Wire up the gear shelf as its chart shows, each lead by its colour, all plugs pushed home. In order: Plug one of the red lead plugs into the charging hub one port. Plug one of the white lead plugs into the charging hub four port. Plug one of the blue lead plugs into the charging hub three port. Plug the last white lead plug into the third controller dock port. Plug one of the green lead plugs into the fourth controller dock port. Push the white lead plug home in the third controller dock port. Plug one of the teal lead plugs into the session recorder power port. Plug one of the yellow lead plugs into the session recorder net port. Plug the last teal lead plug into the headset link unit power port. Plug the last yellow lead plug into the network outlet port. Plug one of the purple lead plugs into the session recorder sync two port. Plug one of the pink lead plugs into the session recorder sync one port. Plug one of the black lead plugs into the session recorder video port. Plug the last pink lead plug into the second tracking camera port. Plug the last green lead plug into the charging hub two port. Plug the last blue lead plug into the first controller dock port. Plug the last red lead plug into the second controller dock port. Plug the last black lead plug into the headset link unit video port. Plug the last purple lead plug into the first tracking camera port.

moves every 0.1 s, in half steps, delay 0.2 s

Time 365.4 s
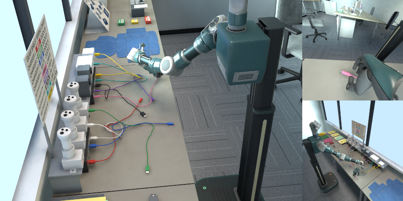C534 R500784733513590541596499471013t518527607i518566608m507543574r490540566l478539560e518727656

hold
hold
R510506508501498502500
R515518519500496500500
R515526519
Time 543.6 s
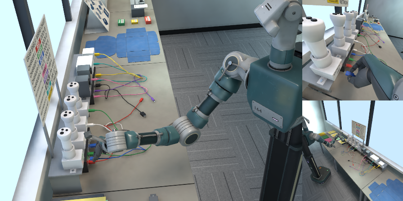C534 R430755523452588498496500600003t516534624i516559625m507545563r490543556l478542551e525736536

R476502489500526500500
R478500488500522500500i501491497
R488498493500512500500t501507498i501492497
R497496499500506500500
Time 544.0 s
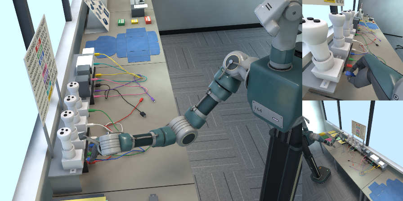C534 R427755522452588504507500600003t516534624i516559625m507545563r490543556l478542551e522732532

hold
hold
R502500499
hold
hold
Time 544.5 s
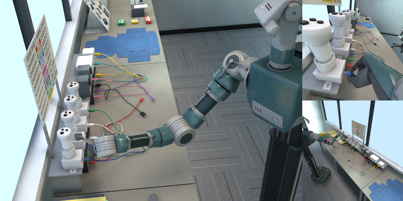C534 R425755522452588506511500599003t516534624i516559625m507545563r490543556l478542551e519729529

R503496498499500498500
R503496498501500497500
R502496499501500497500
R500498500
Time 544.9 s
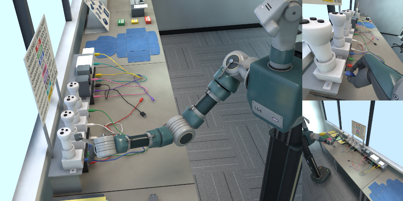C534 R425755522453588505511500599003t516534624i516559625m507545563r490543556l478542551e519729529

R497498499
R494498499
R494498499
R494498499t502509497i501491497
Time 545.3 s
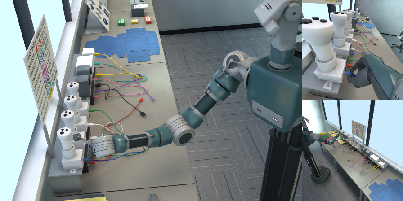C534 R425755522454589506511499599003t516534624i516559625m507545563r490543556l478542551e518728528

R494498499t503510497i502489497
Rt503512496i502487495
Rt504513496i503485495
Rt504515495i503483493
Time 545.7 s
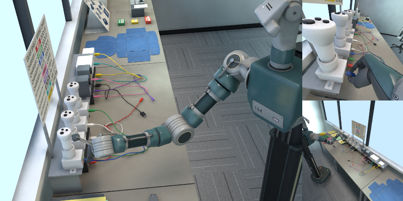C534 R424755521454589506511499599002t515535624i516559625m507545563r490543556l478542551e517727528

R500498500t504516494i503482493
hold
hold
hold
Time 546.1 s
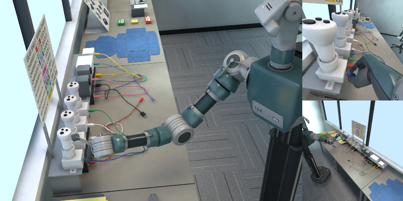C534 R424755521454589506511499599001t516535624i516559625m507545563r490543556l478542551e517727528

hold
R500498500499502503500
hold
R499498503500502500500
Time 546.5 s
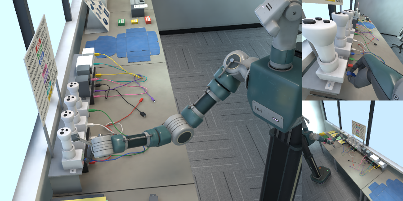C534 R424755521454589506511499599001t516535623i516559625m507545563r490543556l478542551e517727528

R498496501
hold
hold
R498498501
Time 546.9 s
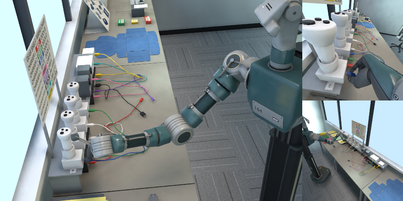C534 R423755522454589506513499599001t515535623i516559625m507545563r490543556l478542551e517727527

hold
hold
R503498501501498502500
R504498499
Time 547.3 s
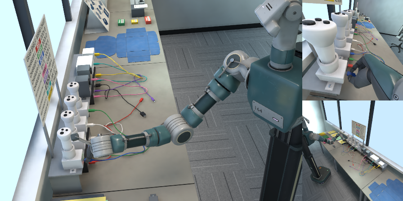C534 R423755522455589506513499599001t515535623i516559625m507545563r490543556l478542551e517726527

R506498501
R507498500498498501500
R508498502t504513496i503486495
Rt502507498i501491497
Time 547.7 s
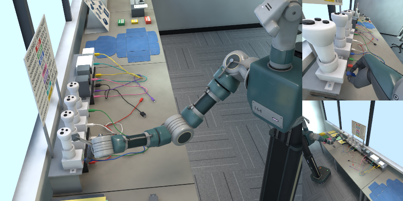C534 R424755522454589506512499599002t516535623i516558625m507545563r490543556l478542551e518727528

Rt502506499i501493498
R503498498
hold
Rt501507498
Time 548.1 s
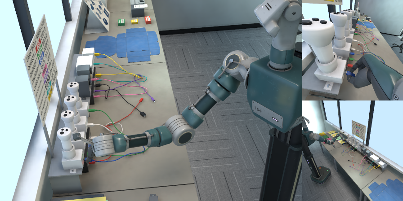C534 R424755522454589505511500599003t517534624i516559625m507545563r490543556l478542551e518728528

hold
hold
R506498501501494497500
R507496503500488493500
R507496503501486490500
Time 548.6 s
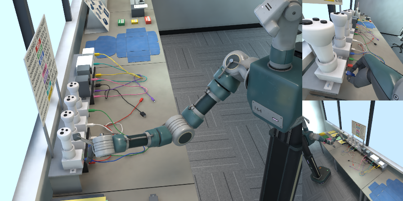C534 R424755522454589505511500599003t518534624i516559625m507545563r490543556l478542551e518728528

R504496502501486490500
hold
R500496500499496498500
hold
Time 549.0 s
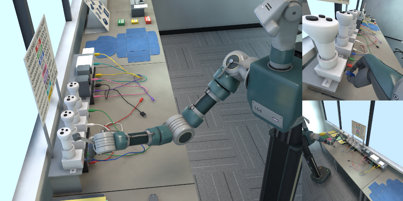C534 R425755522460592501501499600003t518534624i516559625m507545563r490543556l478542551e519729530

Rt499506498
hold
hold
hold
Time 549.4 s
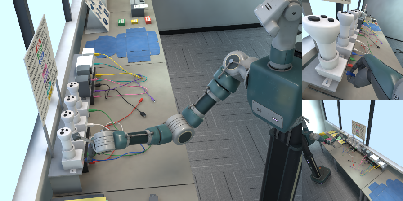C534 R425755522460592500500500600003t517534624i516559625m507545563r490543556l478542551e518729531

R500498500
R498498501
R498498501
R497498499
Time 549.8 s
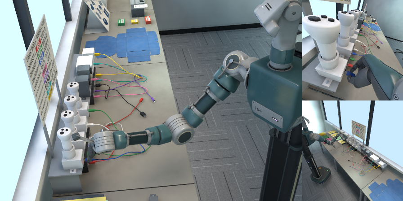C534 R425755522460592500500500600003t516534624i516559625m507545563r490543556l478542551e518729531

R497498499
R497498499
R496498501t502508498i501491497
Rt503509497i502489496
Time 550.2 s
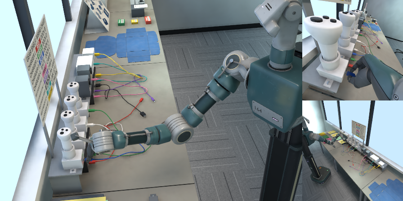C534 R424755522460592500500500600003t515534624i516559625m507545563r490543556l478542551e518728530

R497500499t504511497i502488496
R499500498t504513496i502486495
Rt504515495i503485494
Rt504516494i503483493
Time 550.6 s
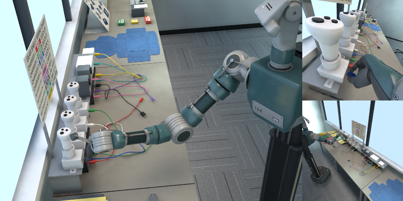C534 R423755522460592500500500600002t515534624i516558625m507545563r490543556l478542551e517728530

hold
hold
hold
R499498498500504500500t505519493i504479491
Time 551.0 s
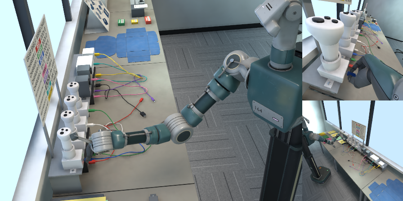C534 R423755522460592500500500600002t515535623i516558625m507545563r490543556l478542551e517727530

R499498498500506500500t506528487i506471485
R498500497500508500500t506530487i506470485
R496500498501508502500i506470484
R496500498499506503500
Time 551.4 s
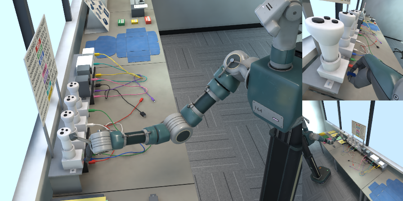C534 R423755522461592502503499600001t515536623i516558625m507545563r490543556l478542551e516727529

R496500498498504501500
R494500499500504500500
R494500499500504500500t508529486i506469484
hold
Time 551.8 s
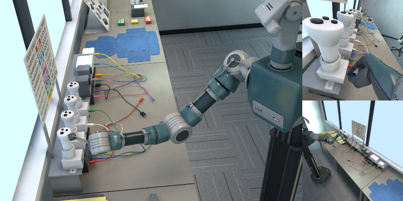C534 R423755522461592503507499600000t514536623i516558625m507545563r490543556l478542551e515725528

R496500498
Rt510529487
hold
Rt511527488i506471485
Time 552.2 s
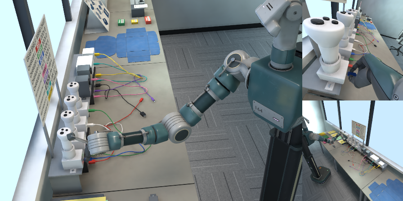C534 R422755522461592504509499600000t513537623i516559625m507545563r490543556l478542551e515724527

R499500498499498503500t510525489i505473487
R502500499499496506500t511523490i505475488
R504502499498494508500t510522491i505476489
R504502499499496510500t509521492i504477490
R506500501499496510500
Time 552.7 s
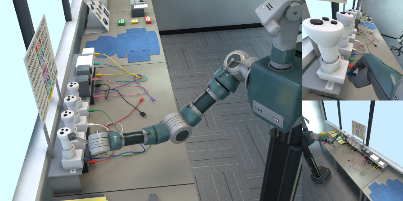C534 R423755522460591503508500600000t514536623i516559625m507545563r490543556l478542551e515725528

R506498501499496510500t506520492i504478491
R503500501499496510500i502477489
R502500499500498507500
Ri503478490
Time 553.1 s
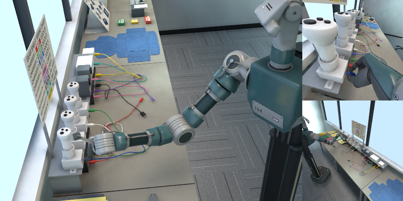C534 R424755522454589501504501600001t518536624i518558625m507545563r490543556l478542551e519729530

hold
hold
hold
R502496499
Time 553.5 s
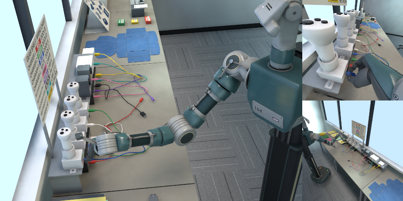C534 R424756522451587501503501600001t518535624i519558625m507545563r490543556l478542551e520731531

R503496501
Rt505520492
R504496499
hold
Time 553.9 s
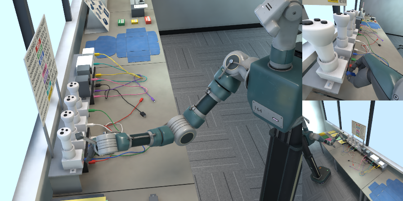C534 R424755522451587501503501600001t518535624i519558625m507545563r490543556l478542551e520731531

hold
Rt504518493i500480491
Rt505520492i501478490
Rt505517494i501482492
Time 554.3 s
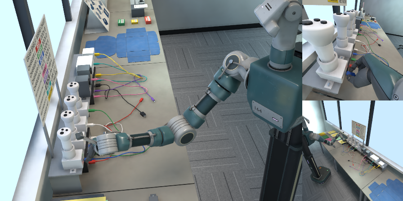C534 R424755522451587501503501600001t519535624i519558625m507545563r490543556l478542551e520731531

Rt503521492i504480491
Rt501517494i503484494
R500498500500502500500t500515495i502486494
R496498498498504501500t500518493i502481492
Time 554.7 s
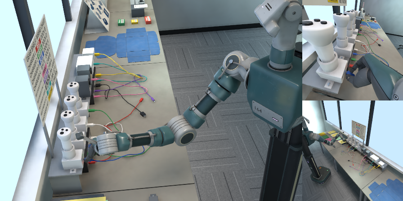C534 R424755522451587501503501600001t522535624i517557625m507545563r490543556l478542551e520731531

R496498498499506503500t500519493
R496498498501506502500
R493498497500506500500t501522491i504478490
R492498498500506500500t501525490i504474488
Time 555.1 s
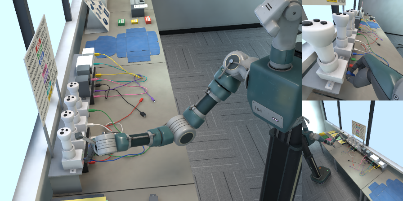C534 R423755522451587502506501600001t521535624i516558625m507545563r490543556l478542551e520730530

R492498498500506500500t502528488i506472486
R492500498499506503500t503531485i507469483
R490500499499504503500t503531485
hold
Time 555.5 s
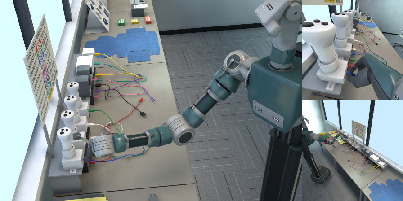C534 R423755522452588504511501599001t519535624i516558625m507545563r490543556l478542551e518728528

R491498501500502500500t502530486
hold
hold
hold
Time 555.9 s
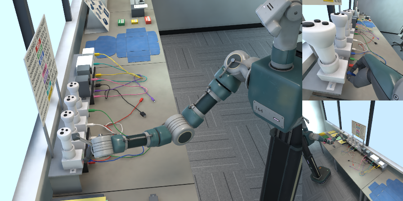C534 R423755521452588506513501599001t519536624i516558625m507545563r490543556l478542551e517726527

R494500502499498503500
R495500503499496503500t502528488i506471485
R497500502499494503500t502526489i506472486
R499500503501490502500t501525489i505473487e502508518
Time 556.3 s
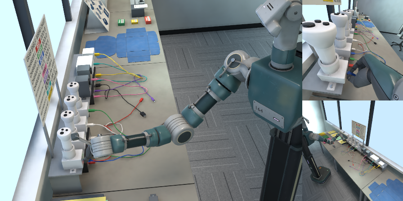C534 R423755521452588506514501599001t519536624i516558625m507545563r490543556l478542551e517726527

R499498503501488502500t501524490i505474488
R502498503501486502500t501524490i505475488
R502498503499486503500t501523490
R502498503498486501500
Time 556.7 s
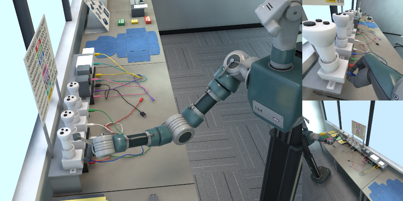C534 R423755521451587503508501600001t518535624i516558625m507545563r490543556l478542551e518728530

R502498503500488500500t501523491i505476489
R501498502500492500500
R503500501500494500500t501522491
hold
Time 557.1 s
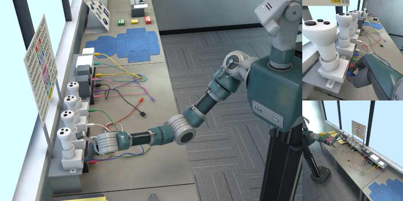C534 R423755522451587498498501600001t518535624i516558625m507545563r490543556l478542551e520731533

hold
hold
R502498499500498500500t501525489i505474487
R502498499500494500500t501527489i506472486
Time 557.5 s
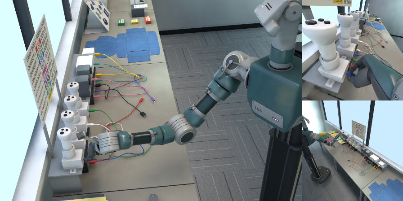C534 R423755522451587497496501600001t518535624i516558625m507545563r490543556l478542551e521732534

R501500497500492500500t501527488
R499500498i506471485
R499500498498496501500
hold
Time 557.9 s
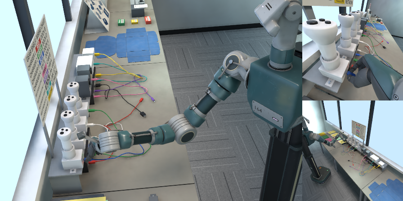C534 R423755522452587496493501600001t518535624i516558625m507545563r490543556l478542551e521732535

R498500497
R496500498
R498498497501498502500
hold
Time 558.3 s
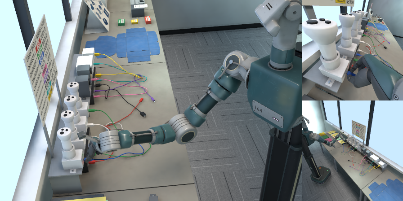C534 R423755522452587495491501600001t517535624i516558625m507545563r490543556l478542551e521733535

R498500497
hold
hold
hold
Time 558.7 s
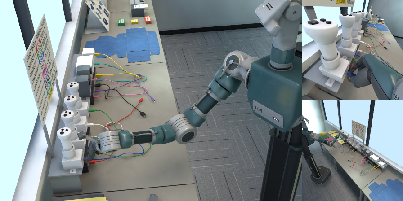C534 R423755522451587495491501600001t517535624i516558625m507545563r490543556l478542551e521733535

R501500497
hold
R501500497
hold
R503500498
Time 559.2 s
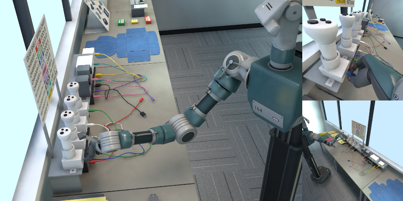C534 R423755522451587495491501600001t517535624i516558625m507545563r490543556l478542551e522733535

hold
hold
R502498496
hold
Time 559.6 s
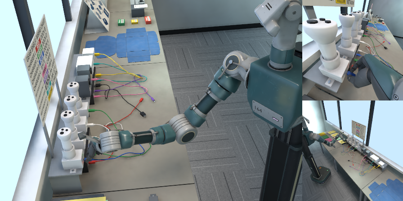C534 R423756522451587495491501600001t517535624i516558625m507545563r490543556l478542551e522733536

R501498497t501528487i506469484
Rt502530486i507468482
R498498497
R495500496
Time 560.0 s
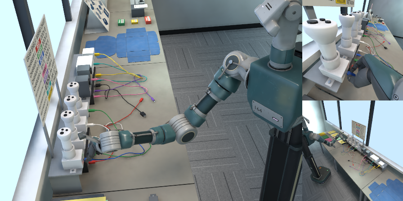C534 R423755522451587495491501600001t517535624i516558625m507545563r490543556l478542551e522733536

R495500496
R493500497
R493500497500502500500
hold
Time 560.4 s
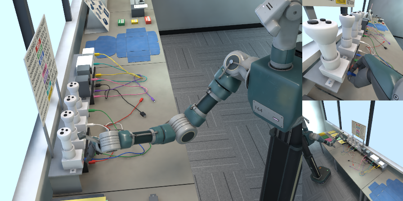C534 R423755523451587495491501600001t516536624i516558625m507545563r490543556l478542551e521733535

R494502494498502501500
hold
hold
Rt508530486
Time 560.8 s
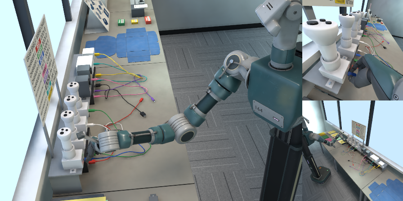C534 R422755523451587496493501600000t513536623i516558625m507545563r490543556l478542551e521732535

hold
hold
R496500493500502500500
R496500493500504500500
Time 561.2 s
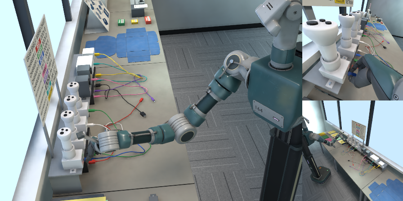C534 R422755523451587496493501600000t513536623i516558625m507545563r490543556l478542551e521732535

R494502494498504501500
R494502494498506501500
R493502493500506500500
R493502493500504500500t510530486i507468483
